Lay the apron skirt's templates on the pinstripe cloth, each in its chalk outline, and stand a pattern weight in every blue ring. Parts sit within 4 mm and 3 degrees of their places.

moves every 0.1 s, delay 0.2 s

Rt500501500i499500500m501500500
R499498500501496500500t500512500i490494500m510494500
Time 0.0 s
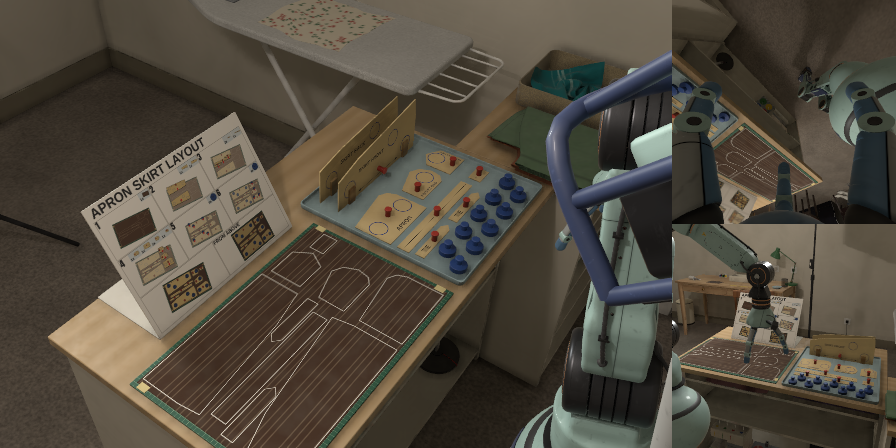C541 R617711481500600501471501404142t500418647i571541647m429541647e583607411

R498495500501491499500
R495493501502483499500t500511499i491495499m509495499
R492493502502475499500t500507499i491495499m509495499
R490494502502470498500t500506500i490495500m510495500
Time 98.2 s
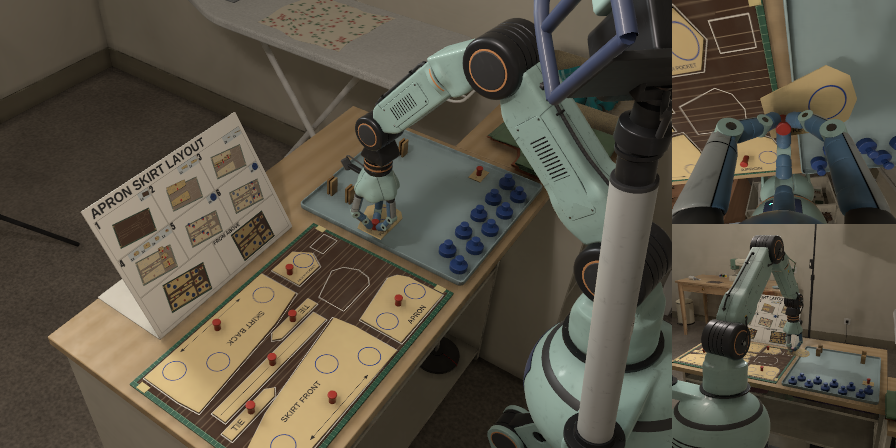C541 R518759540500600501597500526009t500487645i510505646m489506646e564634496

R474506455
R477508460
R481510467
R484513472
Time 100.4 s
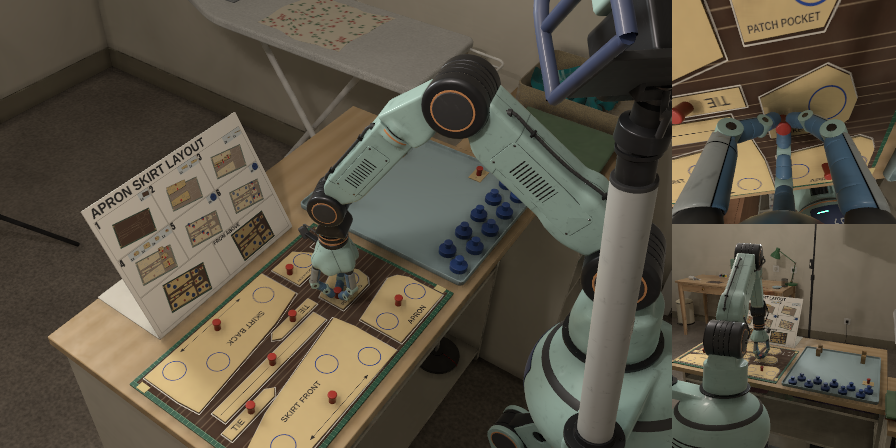C541 R499774505505600502597495524009t500487645i510505646m489506646e546643484

Rt500507497i489495494m511493494
R500501500t500503499i496498498m504498498
Rt500499500i501501500m499501500
R500500500t500497500i503502500m497502500
R500499500t500495500i504502500m496502500
R500497500t500481500i517510500m484509500
R500492500t500484501
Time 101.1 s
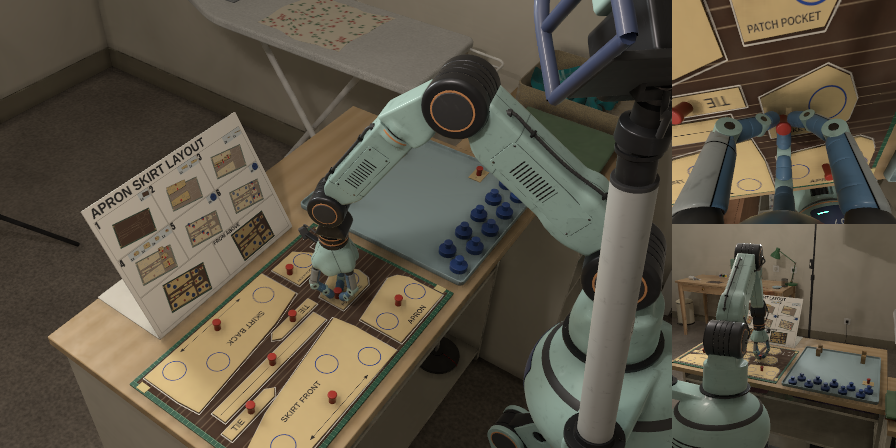C541 R499774505505600502597495524014t500485645i512507646m487508646e546643484

R501487501i512507501m489507501
R502480502i505503500
R505475505m499501500
R514475516500501500500
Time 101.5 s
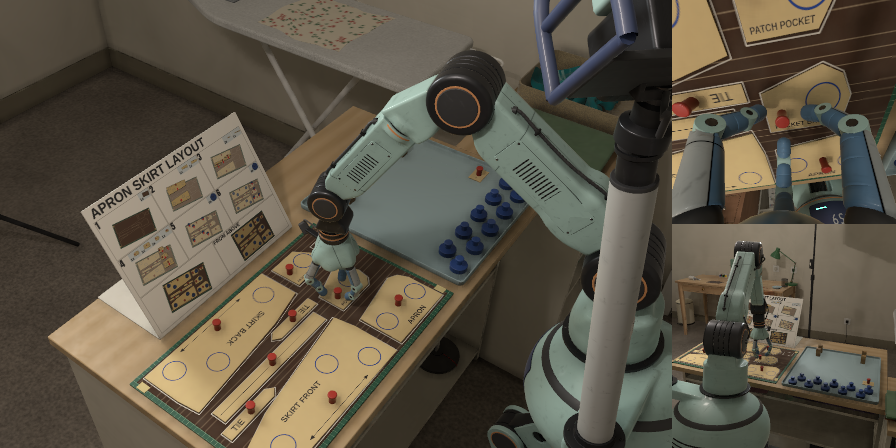C541 R499770506505600502597495525046t500469646i527515647m473516647e548641483

R525479528500502500500
R533483538500503500500
R538487543500504500500
R539491543500504500500
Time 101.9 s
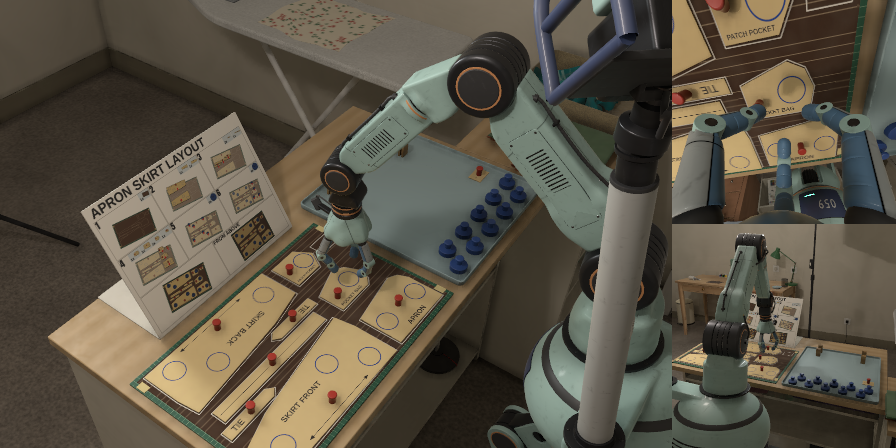C541 R507760515504600502597496523048t500468646i527516646m473516646e556634484

R539493544500505500500
R539494545500505500500
R539495546500505500500
R539496545500506501500
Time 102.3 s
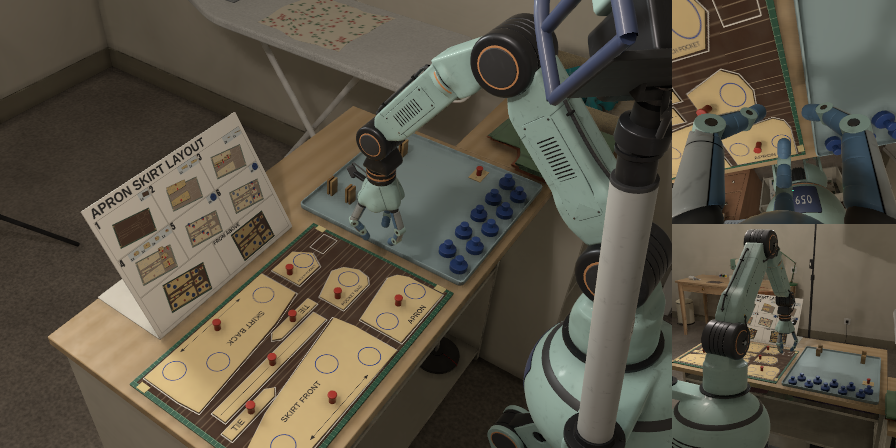C541 R522756532503600501599496517048t500468646i528516646m473516646e566630492

R539498545500506501500
R539498545500506500500
R539499545500506500500
R540499546501506500500
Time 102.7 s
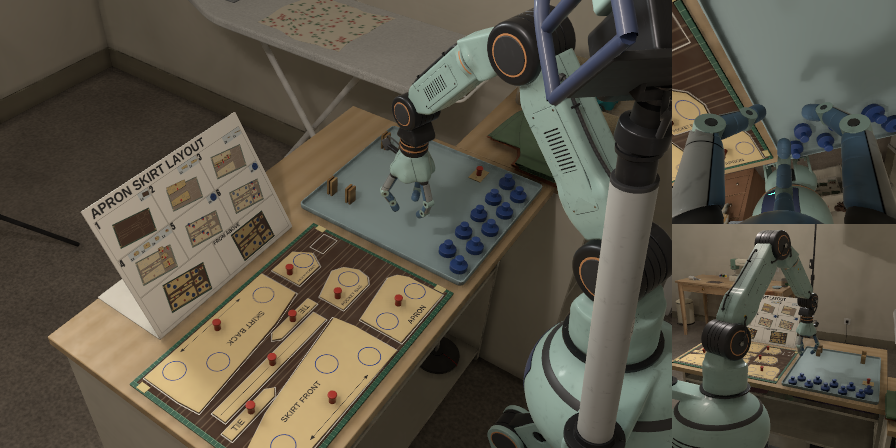C541 R542754555502600500600498507048t500468646i528516646m473516646e574630500

R540500546501506500500
R539501545500505500500
R539502546500505500500
R539504546501505500500
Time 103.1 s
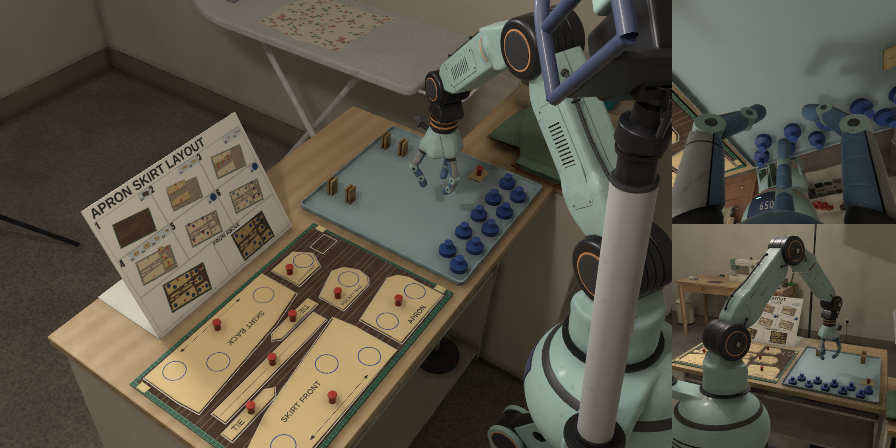C541 R560754575501600500600499498048t500468646i528516646m473516646e581634511

R538505544501504501500
R537506542500504501500
R533507538500503500500
R527509532501502500500
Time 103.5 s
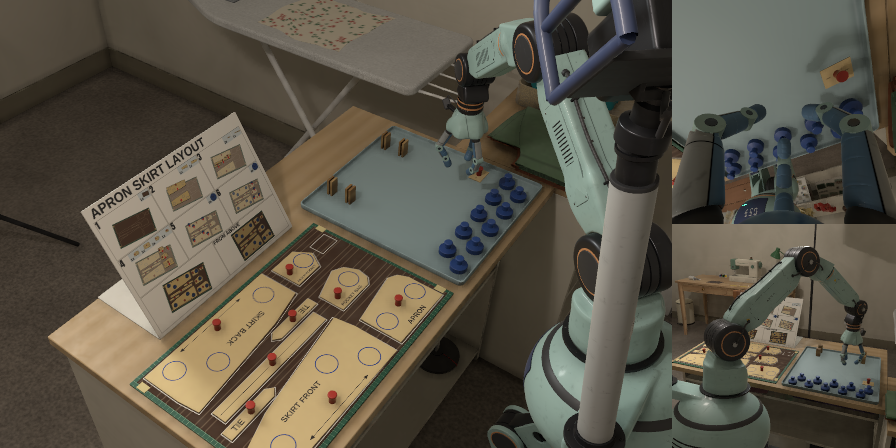C541 R577756595500600499600500491048t500468646i528516646m473516646e589643522

R523511526501502500500
R518512520
R512512514
R506510508
